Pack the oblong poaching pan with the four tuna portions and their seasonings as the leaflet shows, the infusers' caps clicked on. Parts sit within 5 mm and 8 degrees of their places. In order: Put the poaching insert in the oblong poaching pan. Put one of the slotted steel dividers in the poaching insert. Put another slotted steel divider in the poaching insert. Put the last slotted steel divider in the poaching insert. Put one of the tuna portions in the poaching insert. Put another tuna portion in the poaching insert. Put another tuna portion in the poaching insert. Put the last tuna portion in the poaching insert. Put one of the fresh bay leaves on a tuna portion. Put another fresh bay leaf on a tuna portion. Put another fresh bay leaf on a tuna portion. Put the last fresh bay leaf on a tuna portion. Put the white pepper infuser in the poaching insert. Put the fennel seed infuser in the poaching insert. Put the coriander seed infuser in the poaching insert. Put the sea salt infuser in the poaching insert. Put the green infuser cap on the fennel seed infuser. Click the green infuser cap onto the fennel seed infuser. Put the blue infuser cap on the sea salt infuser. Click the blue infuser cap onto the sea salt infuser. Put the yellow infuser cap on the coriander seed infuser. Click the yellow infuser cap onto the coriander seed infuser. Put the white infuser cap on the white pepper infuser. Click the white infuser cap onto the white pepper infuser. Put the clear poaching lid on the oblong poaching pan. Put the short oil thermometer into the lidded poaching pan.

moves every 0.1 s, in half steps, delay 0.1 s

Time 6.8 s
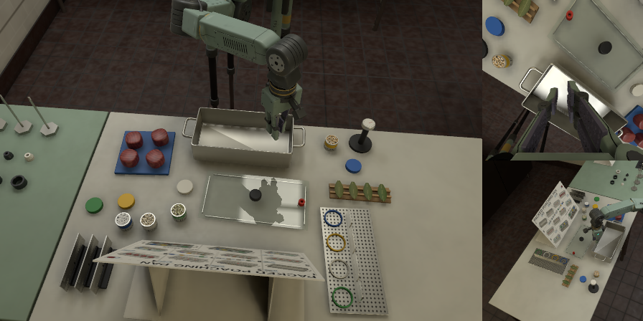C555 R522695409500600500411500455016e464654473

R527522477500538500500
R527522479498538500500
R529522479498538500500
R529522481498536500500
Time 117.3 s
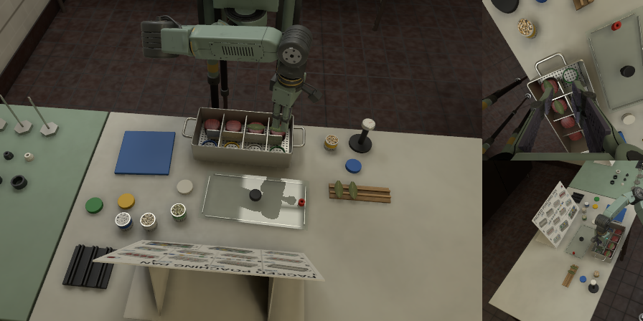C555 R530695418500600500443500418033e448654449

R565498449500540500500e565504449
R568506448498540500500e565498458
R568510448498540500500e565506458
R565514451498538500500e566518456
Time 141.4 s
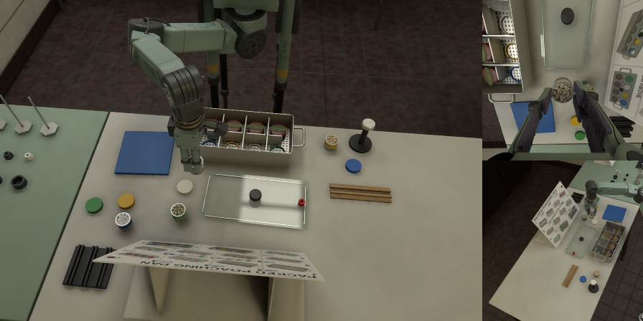C555 R472691388499600500489500401038e432660463

R586490571
R584496571
R585506569
R583514569
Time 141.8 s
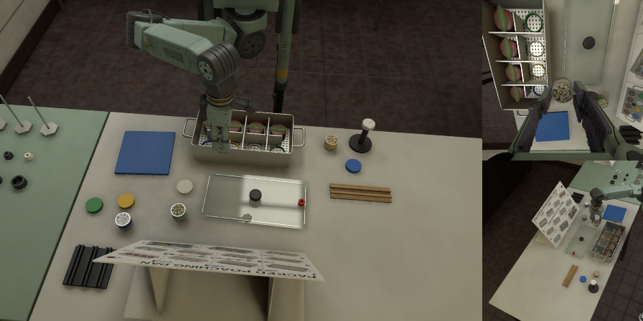C555 R489690402499600500489500401038e432657466

R577522565
R567526557
R554526543
R542524532
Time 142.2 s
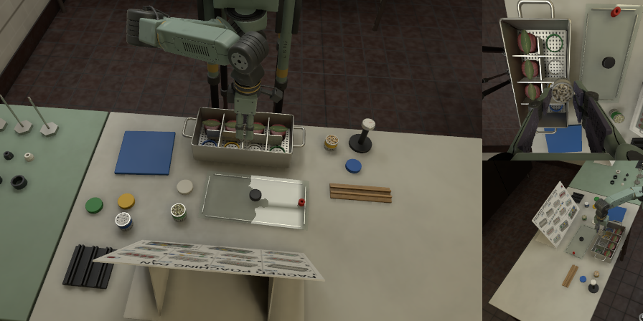C555 R503695414499600500489500401038e433656466

R526520520
R514516511
hold
hold
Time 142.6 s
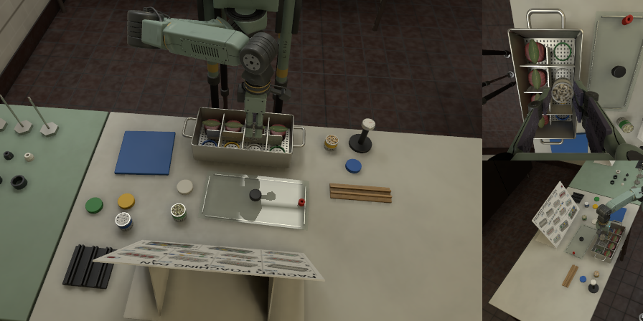C555 R506698417499600500489500401038e433656465

hold
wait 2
R502520499
R504540499
R502556499
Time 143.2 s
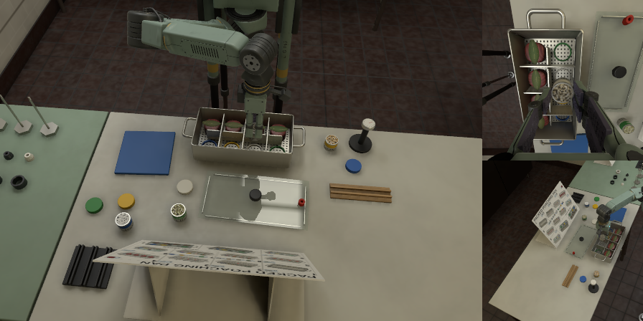C555 R507700417500600500489500401038e432658464

R500558500
R500556502
R500552502
R500538500
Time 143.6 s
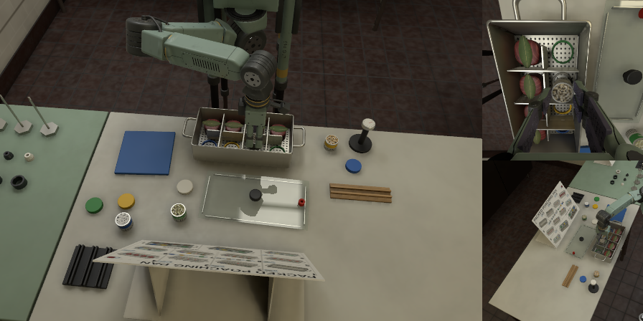C555 R507712417500600500489500401038e430663463

R500524500
R500510500
hold
R500500500
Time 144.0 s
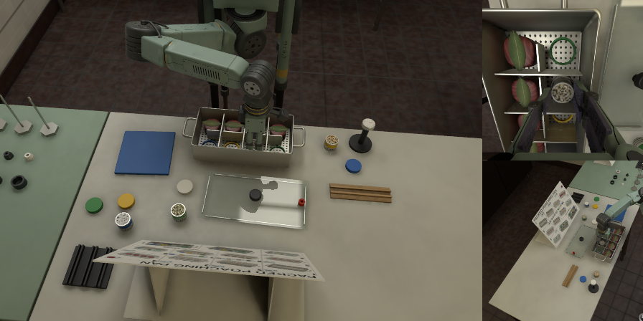C555 R507717417500600500489500401038e430664463

hold
R500500500500500500503
hold
R500496500
R500482500
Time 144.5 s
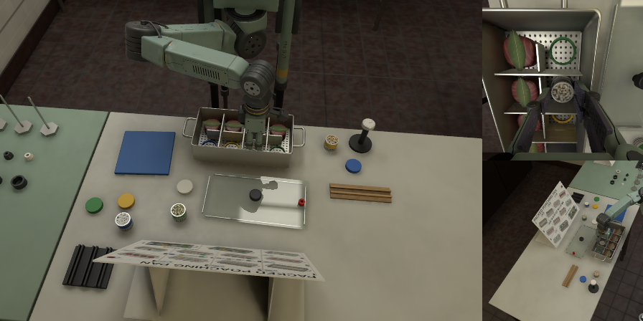C555 R507716417500600500489500401041e430664463

R500464500
R500454500
R497454495
R485458484
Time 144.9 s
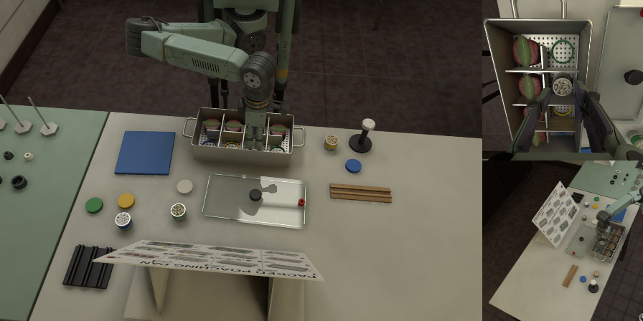C555 R507708416500600500489500401041e431661464

R470462468500500500513
R450468451
R436474438
R428482430
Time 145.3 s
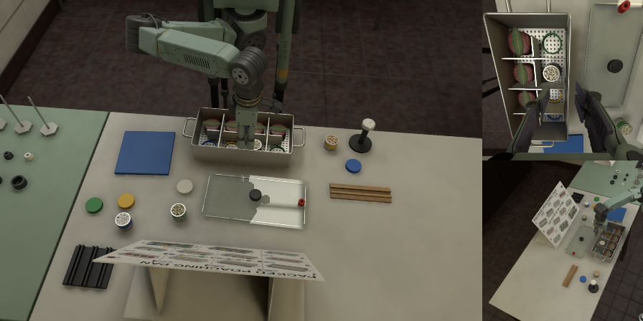C555 R498701407500600501489501401051e431660465

R424486423
R423494425
R423502425
R423510425
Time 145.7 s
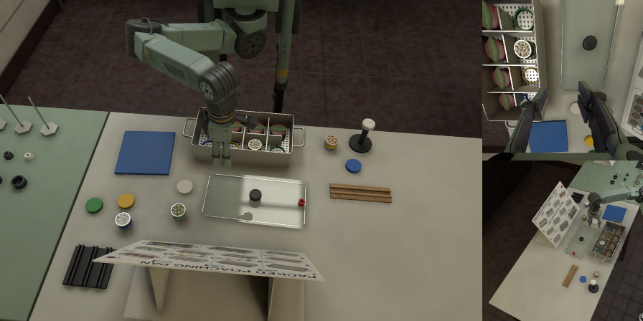C555 R482699392500600501489501401054e431663462

R422518422
R427526424498498501500
R429532426
R435536434
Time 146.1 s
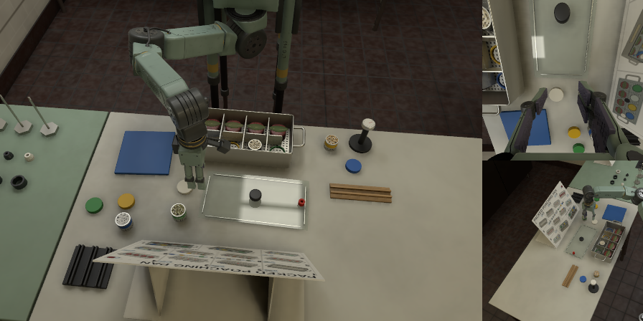C555 R466704377500600501490501401054e433667457

R442536441
R455534455
R466532468
R480526479
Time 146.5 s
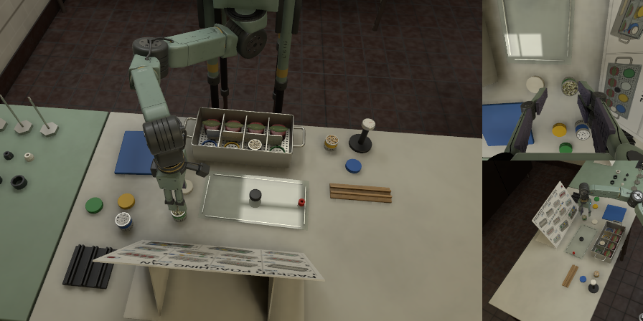C555 R457710368500600501490501401054e435670453

R491518488
R499510496
hold
hold
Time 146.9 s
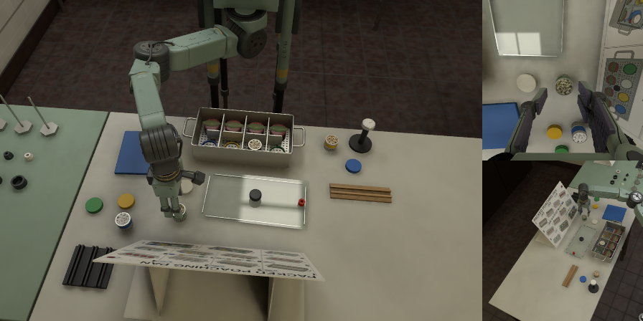C555 R455714366500600500490500400054e436672451

hold
hold
R501510496
R501522494
R501530494
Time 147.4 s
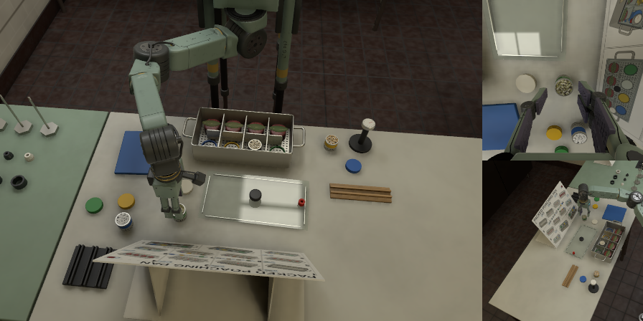C555 R455716365500600500490500401054e436673451

R500528498
R500522500
R498514500
hold
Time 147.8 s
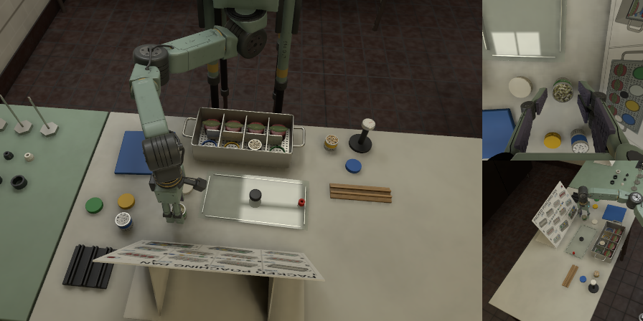C555 R455720365500600500490500401054e435676451

hold
R502500500500500500482
hold
R500500500
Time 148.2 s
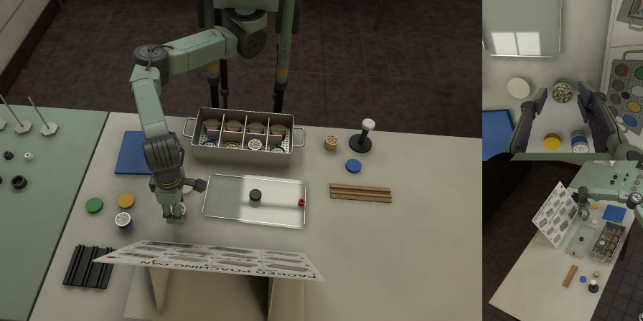C555 R455720365500600500490500401051e435676451

hold
hold
R500500500500500500497
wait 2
R502484500
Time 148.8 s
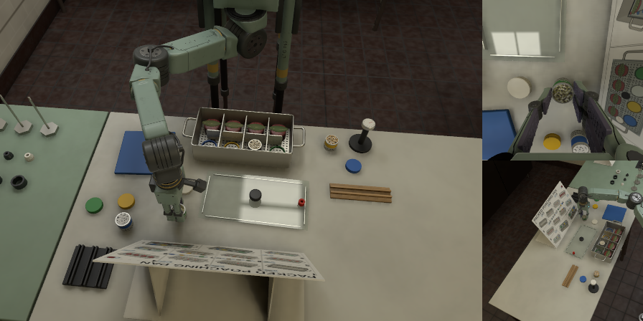C555 R455720365500600500490500401038e435676451

R503468503
R518456512
R533456526
R553452539
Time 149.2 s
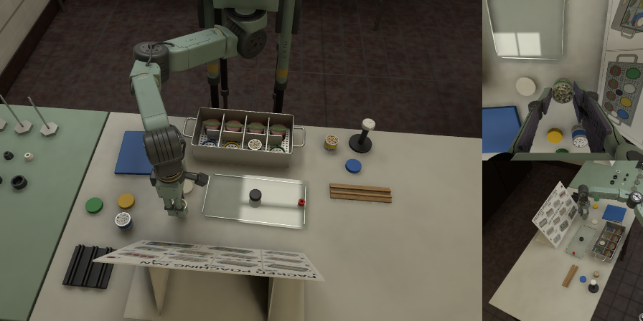C555 R457714366500600500490500401038e435673451

R566450550
R577450557
R581454560
R582458560
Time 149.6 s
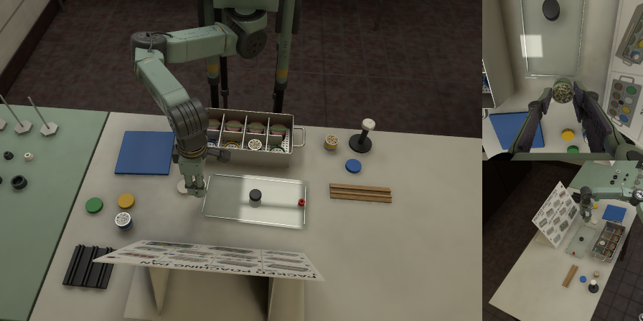C555 R473703378499600499490499401038e434666456

R584464563
R586468563
R588474564
R588480564
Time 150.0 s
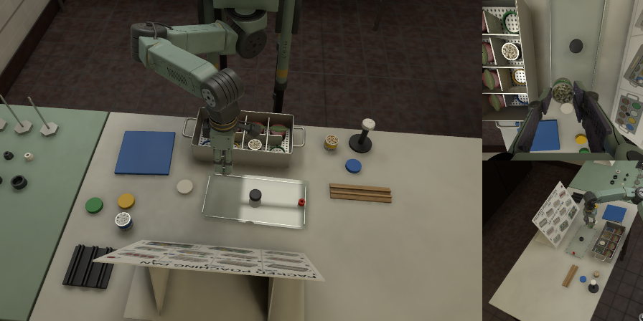C555 R491696391499600499490499401038e436660458

R588484564
R591488566e519472498
R588496564500502498500
R581502560
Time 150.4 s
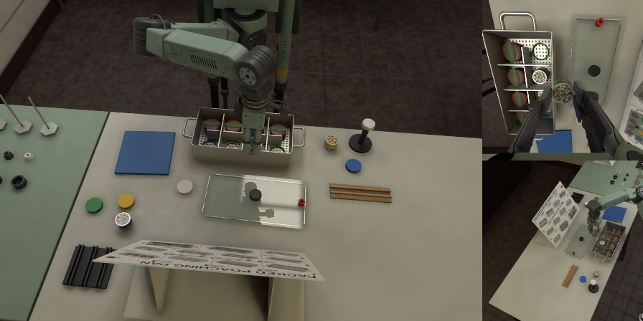C555 R509694404499600499489499401038e439655457

R576508555
R560512543e518506475
R546514531e514524468
R526514519e508524475
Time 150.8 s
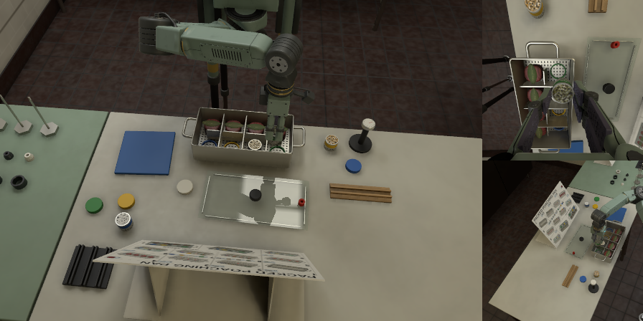C555 R522696413500600499489499401038e443655453

R514514511
hold
hold
hold
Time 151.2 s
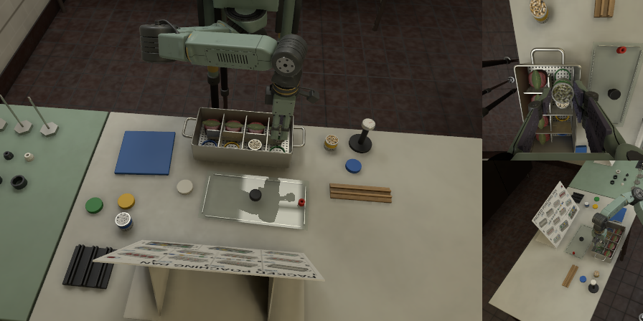C555 R523698415500600500489500401038e443657452

hold
hold
R502518499
R504538499
R504556499
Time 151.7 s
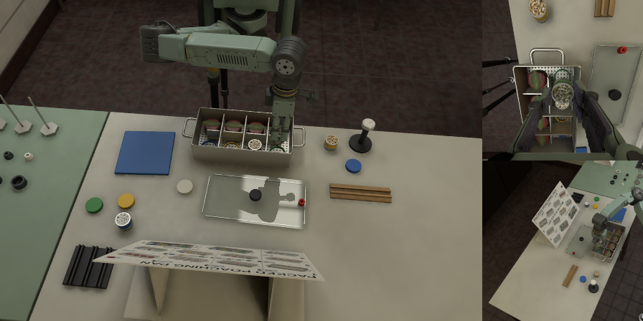C555 R524701415500600500489500401038e443658451

R502560500
R502558500
R500554500
R500538500
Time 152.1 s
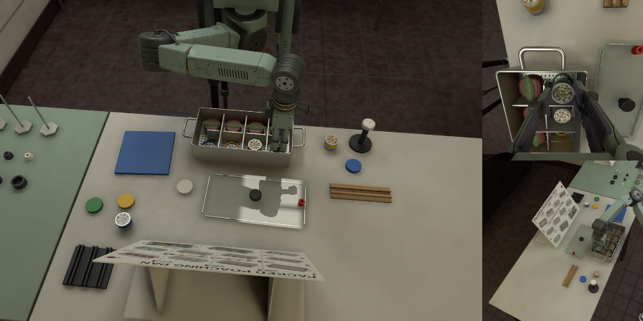C555 R524713415500600500489500401038e442663450

R500524500
R500510500
hold
hold
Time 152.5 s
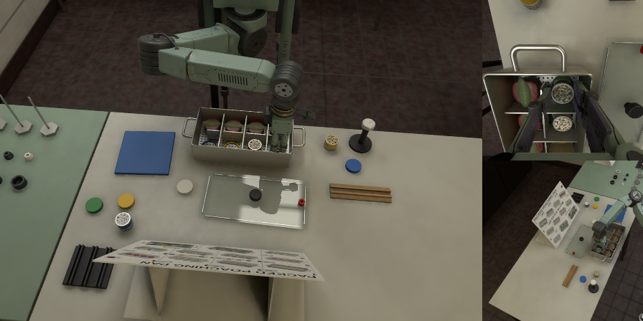C555 R524717415500600500489500401038e441665449

hold
R500498500500500500503
hold
R500496500
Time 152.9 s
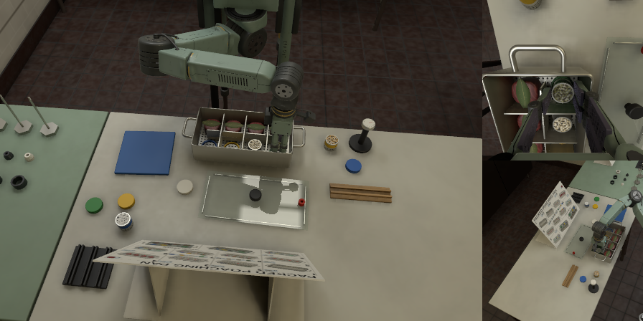C555 R524717415500600500489500401041e441665449

R500482500
R500464500
R502452500
R506450501
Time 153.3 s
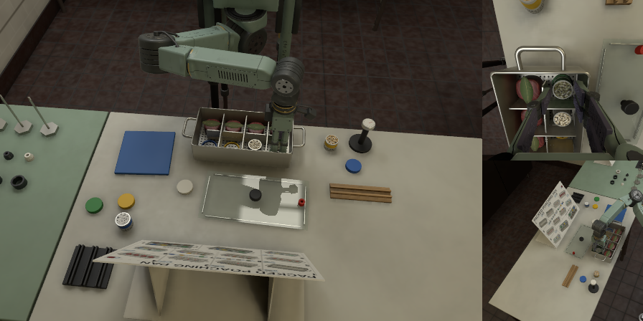C555 R524710415500600500489500401041e442662450

R523460505
R547472509500500500513
R574486517
R593496522e570506445
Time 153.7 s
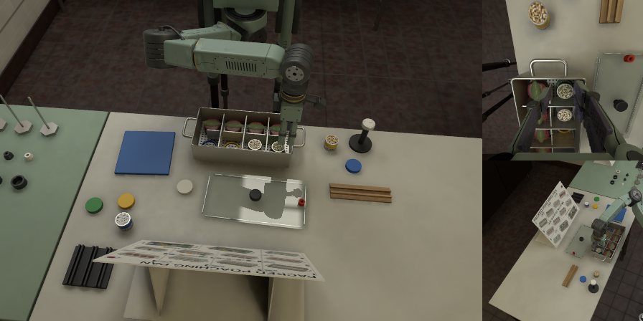C555 R533704417500600500489500401045e449657447

R605506525e582514437
R608516523
R598522521
R584526520500498500500
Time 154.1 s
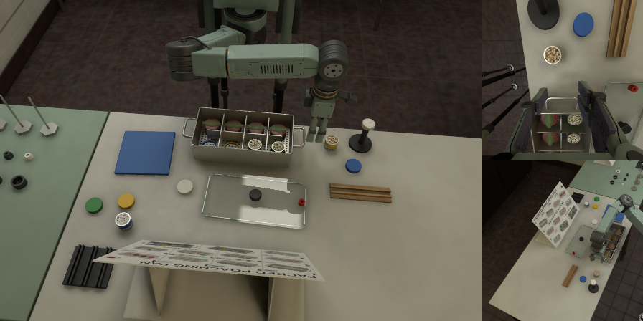C555 R554706421499600500489500401054e466658436

R568530516
R549528511e541524475
R529524507e522536476
R514518503e510536482
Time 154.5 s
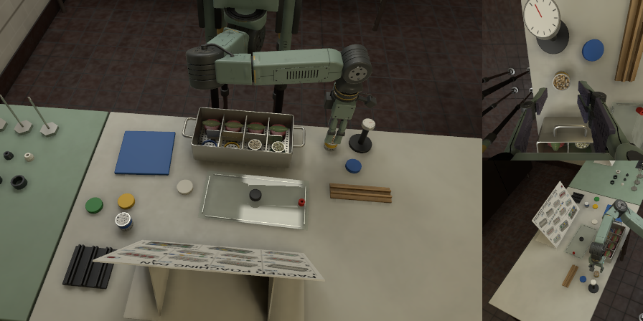C555 R565712424499600500490500401054e476662430

R504510501
hold
hold
hold
hold
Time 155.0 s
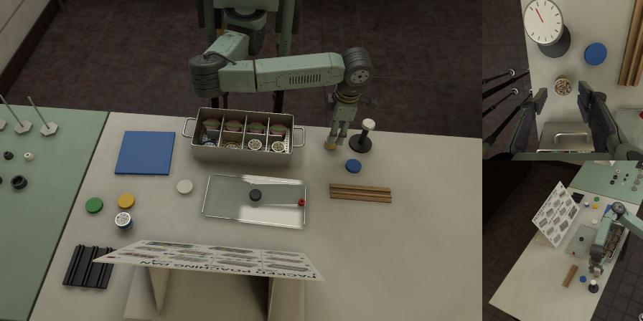C555 R566713424499600500490500401054e477664429

R498512500
R498524500
R498530500
R500528500
R500520500
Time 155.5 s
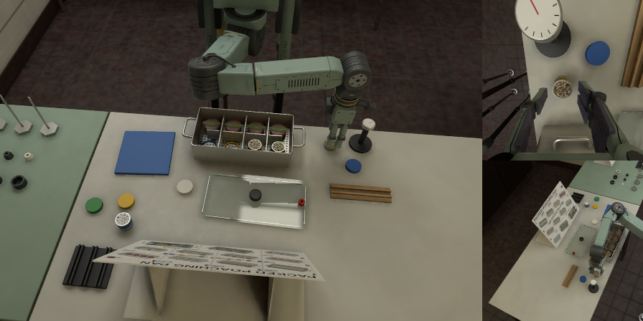C555 R565718424499600500490500401054e476666428

R500512500
R500506500
hold
hold
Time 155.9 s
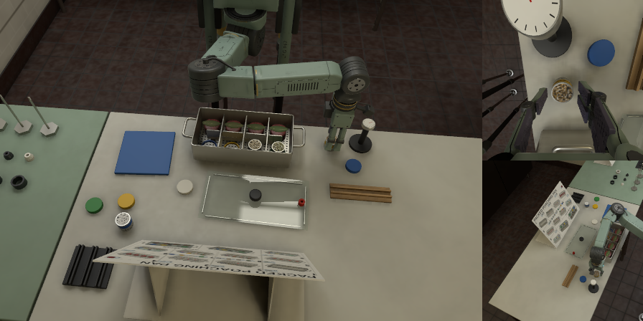C555 R565720424500600500490500401054e476667428

R500498500500500500482
hold
hold
hold
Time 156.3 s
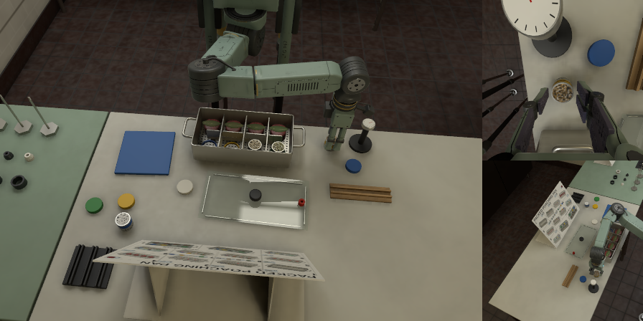C555 R565720424500600500490500401042e476667428

hold
hold
hold
R500500500500500500497
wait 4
R500482500500498500500
R500460500500496500500
